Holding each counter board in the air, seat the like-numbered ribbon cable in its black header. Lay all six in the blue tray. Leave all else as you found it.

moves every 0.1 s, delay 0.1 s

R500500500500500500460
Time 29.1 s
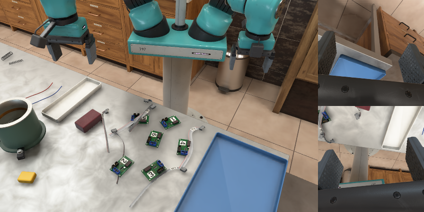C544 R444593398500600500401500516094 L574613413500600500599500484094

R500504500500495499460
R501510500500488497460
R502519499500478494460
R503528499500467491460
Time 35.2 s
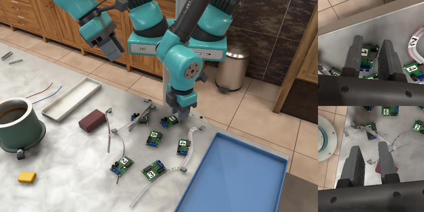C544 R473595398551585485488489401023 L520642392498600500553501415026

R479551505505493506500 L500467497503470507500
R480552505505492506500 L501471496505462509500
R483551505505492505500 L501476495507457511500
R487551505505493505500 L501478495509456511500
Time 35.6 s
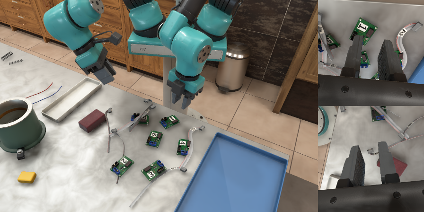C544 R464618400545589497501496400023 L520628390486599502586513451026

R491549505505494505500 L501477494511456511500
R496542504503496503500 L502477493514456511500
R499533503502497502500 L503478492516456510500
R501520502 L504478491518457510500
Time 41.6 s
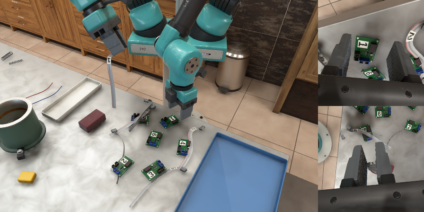C544 R477586397548584474480482404016 L519643392500600500552500415054

L500505500500500500500
L500501500
L500500500
hold
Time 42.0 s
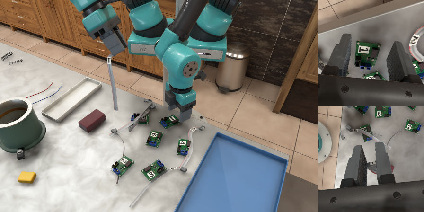C544 R477586397548584474480482404016 L519644392500600500552500415054

hold
hold
hold
hold
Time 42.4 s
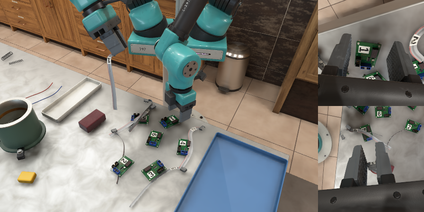C544 R477586397548584474480482404016 L519644392500600500552500415054

hold
hold
hold
hold
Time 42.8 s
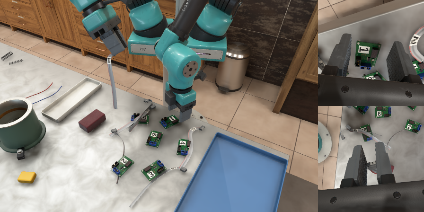C544 R477586397548584474480482404016 L519644392500600500552500415054

hold
hold
L499504499500500500496
L498508499
L497511499501499500500
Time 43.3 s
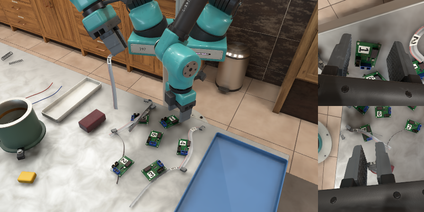C544 R477586397548584474480482404016 L518645392500600500552500415050

L496511499
L498510499
L499507499500500500476
L500503500
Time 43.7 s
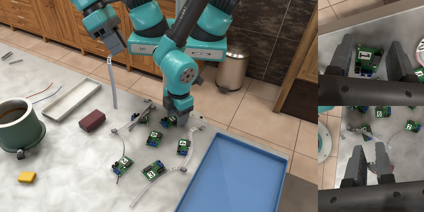C544 R477586397548584474480482404016 L517650392500600501553501415046

hold
hold
hold
L500496500
L500491500
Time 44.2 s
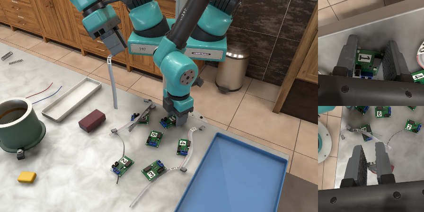C544 R477586397548584474480482404016 L517650392500600501553501415039

L499481499500497501500
L498472499501492502500
L497468498502482505500
L496469497503471507500
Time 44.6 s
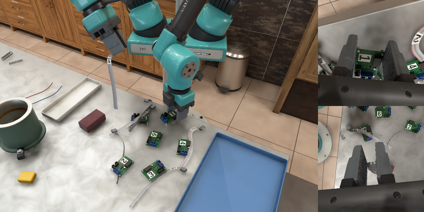C544 R477586397548584474480482404016 L517640391497600501561503421039

L495472497505462509500
L494477496506457511500
L494479495509456511500
L493479495511456511500
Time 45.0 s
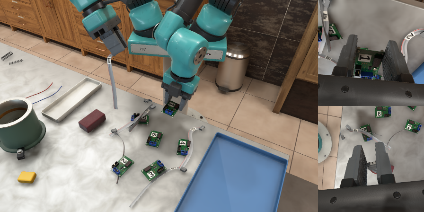C544 R477586397548584474480482404016 L515629390481598503593519470039

L493480494513457510500
L493479493515457510500
L492480493518457510500
L492479493519458510500
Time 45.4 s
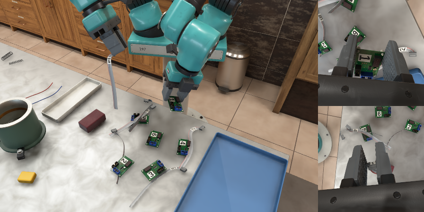C544 R477586397548584474480482404016 L511620387464593505587532538039

L492480492521459510500
L492480492522460510500
L491480492525462510500
L491480491527463510500
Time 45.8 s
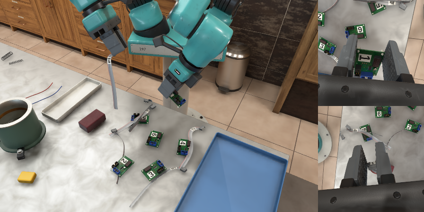C544 R477586397548584474480482404016 L508611384447585506541520589039

L491481490529464509500
R502500500 L491481490530465509500
R508500500 L491481490532466509500
R518499500 L491480490533468509500
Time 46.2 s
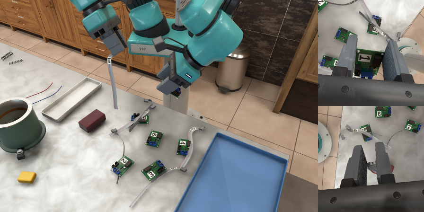C544 R478586397548584474480482404016 L504602379432573507487478597039

R531499500 L491481490534470509500
R543499499 L491482489535472509500
R550501496 L491483489536474508500
R549502493 L492484490533478507500
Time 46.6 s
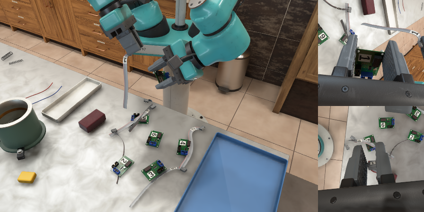C544 R493586397548584474480482404016 L500594375419559508456431558039

R542504491 L494488493525484506500
R533505489499499500500 L496492495517489504500
R519505491 L498497498508495502500
R510504494500500500500
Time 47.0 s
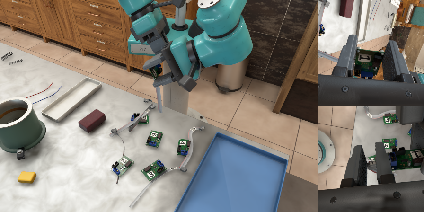C544 R510588393548584474481481404016 L497590372414550508453414521039

R503501497
hold
hold
hold
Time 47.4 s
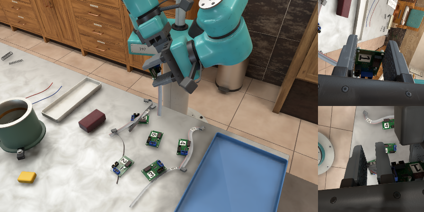C544 R511589391548584474481481404016 L497590372413549508453414520039

hold
hold
hold
hold
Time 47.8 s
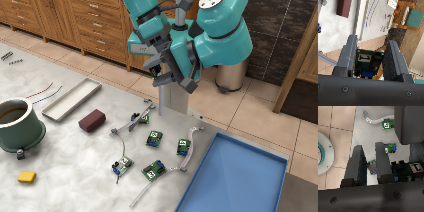C544 R511589391548584474481481404016 L497590372413549508453414520039

hold
hold
hold
hold
R501502498498502500500
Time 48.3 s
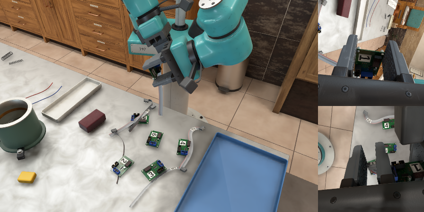C544 R511589391548584474481481404016 L497590372413549508453414520039

R502503495495504499500
R503503490492506498500
R502502487491506498500
R499499486
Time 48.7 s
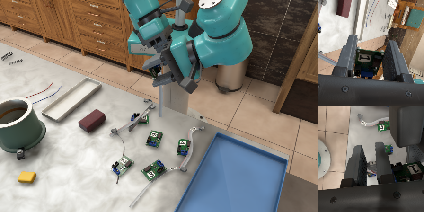C544 R512590388547581464474474407016 L497590372413549508453414520039

R495495486
R494494488504498499500
R495495492508496499500
R497498495507496499500
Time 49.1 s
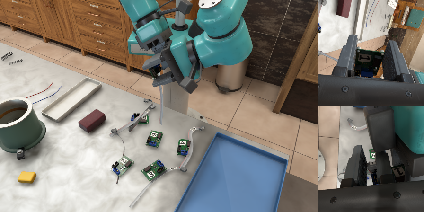C544 R510588383548581466474475406016 L497590372413549508453414520039

R499499497505497499500
hold
hold
hold
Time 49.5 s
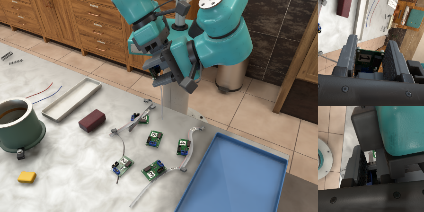C544 R510588382550582473478482404016 L497590372413549508453414520039

hold
hold
hold
hold
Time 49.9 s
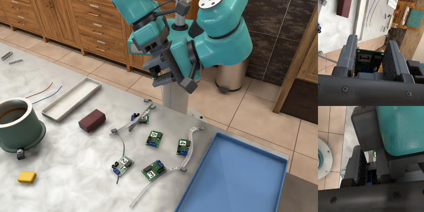C544 R510588382550582472478482404016 L497590372413549508453414520039

hold
hold
hold
hold
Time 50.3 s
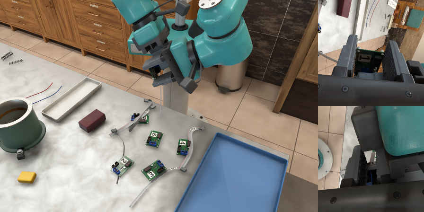C544 R510588382550582472478482404016 L497590372413549508453414520039

hold
hold
hold
hold
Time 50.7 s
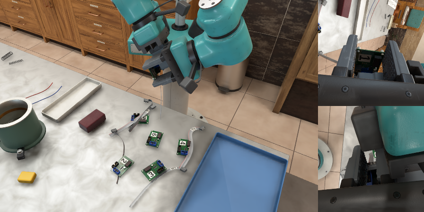C544 R510588382550582472478482404016 L497590372413549508453414520039

hold
hold
hold
hold
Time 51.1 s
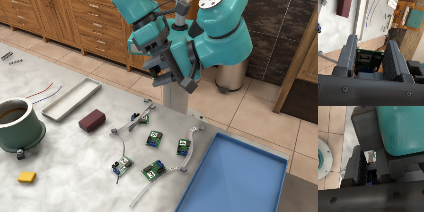C544 R510588382550582472478482404016 L497590372413549508453414520039

hold
hold
hold
R501501500496502499500
R502503501491504498500
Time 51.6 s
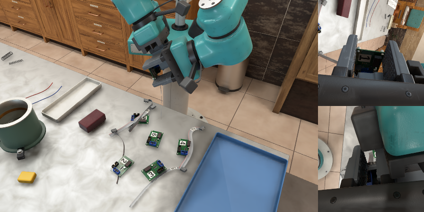C544 R510588382550582472477481405016 L497590372413549508453414520039

R504504502487505497500
R505506502486506497500
R505506502488505498500
R503504501492503499500
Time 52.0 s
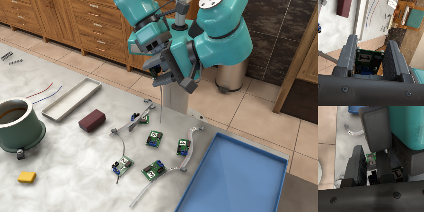C544 R512590383550573453469465412016 L497590372413549508453414520039

R501501500498501500500
R498497499504498501500
R496494498510495501500
R495494497514494502500
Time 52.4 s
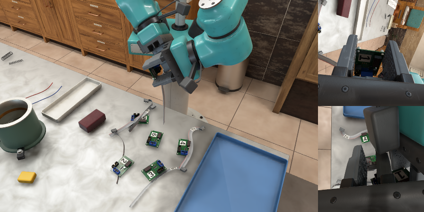C544 R511590383550573453469464412016 L497590372413549508453414520039

R496495498515494503500
R497496499512495503500 L500500500
R498499500507497502500
hold
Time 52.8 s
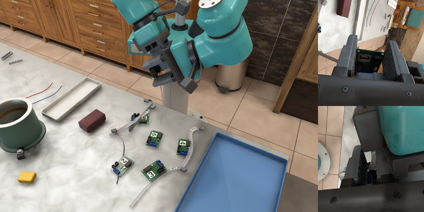C544 R510588382550582473478481404016 L497589372413549508453414520039

hold
hold
hold
hold
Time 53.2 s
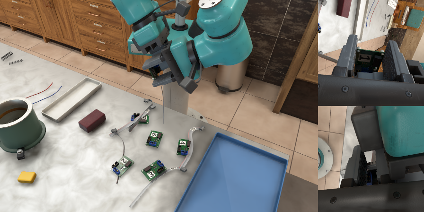C544 R510588382550582473478482404016 L497590372413549508453414520039

hold
hold
hold
hold
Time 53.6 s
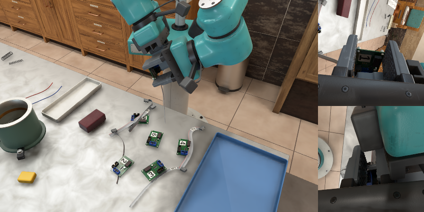C544 R510588382550582473478482404016 L497590372413549508453414520039

hold
hold
hold
hold
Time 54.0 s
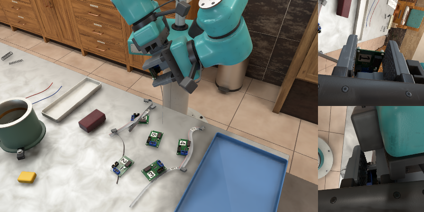C544 R510588382550582473478482404016 L497590372413549508453414520039

hold
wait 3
R500501499
hold
R499502499
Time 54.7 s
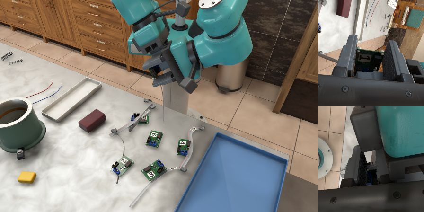C544 R510588382550582473478482404016 L497590372413549508453414520039

R498502500
R498502500
R498502500500500501500
R498502500
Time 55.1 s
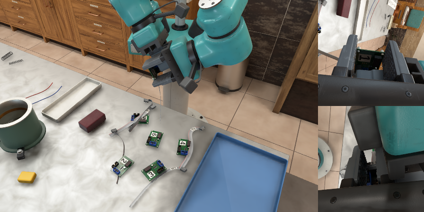C544 R509589382550583473479482404016 L497590372413549508453414521039

hold
R498501500
hold
hold
hold
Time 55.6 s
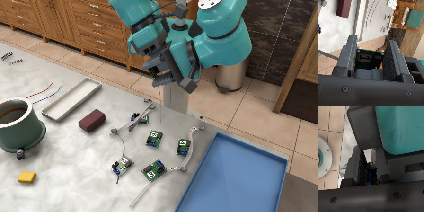C544 R509589382550583474479482404016 L497590372413549507453414520039

hold
R499501500500500500510
R499501500500500500505
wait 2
R500498500
R498494501
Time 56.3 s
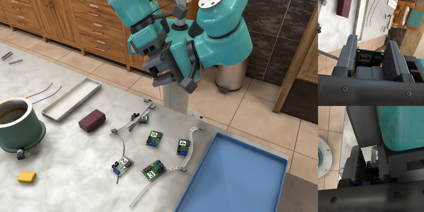C544 R508589382550583474479482404021 L497590372413549508453414520039

R494487504501502500500
R489479507502503500500
R488478509505510498515
R489484509511521494500
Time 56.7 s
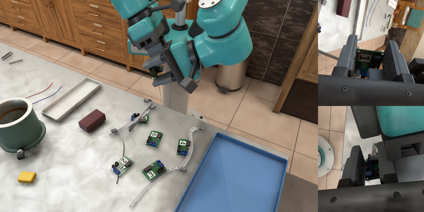C544 R505583384549583473474484405023 L497590372413549508453414520039

R491491508516530491500
R490495505519537490500
R491499504521541489500
R492503503521541489500
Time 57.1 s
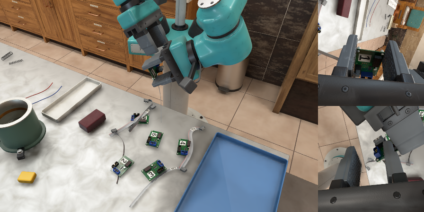C544 R501579387547584472433513427036 L497590372413549508453414520039

R493504502521542488500
R494505500520542488500
R497508497518537489500
R501512493514530491500
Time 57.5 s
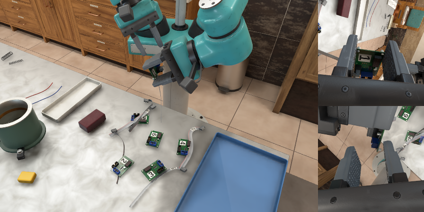C544 R498581388543585470410541487036 L497590372413549508453414520039

R506518490509520494500
R511522490504509497500
R512522491
R509517494
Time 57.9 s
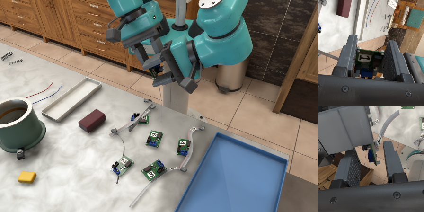C544 R502590384542585469414548515036 L497590372413549508453414520039

R505510497500500500471
R502504499
hold
hold
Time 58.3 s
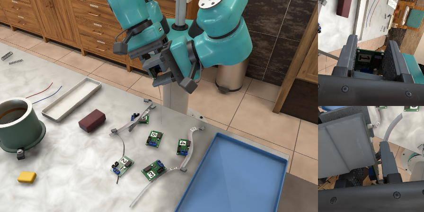C544 R503593382542585469414548515023 L497589372413549508453414520039

hold
hold
hold
hold
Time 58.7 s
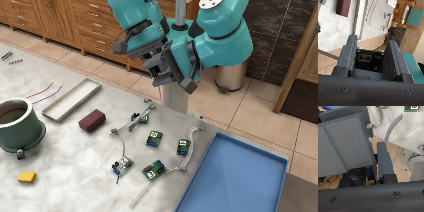C544 R503593382542585469414548514020 L497589372413549509454414520039

hold
hold
hold
hold
hold
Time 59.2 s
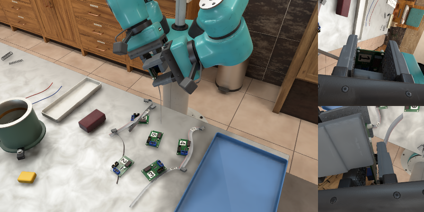C544 R503593382542585469414548514020 L497589372413549509454414520039

hold
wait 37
R499500500501503500500
R499501500502503500500
hold
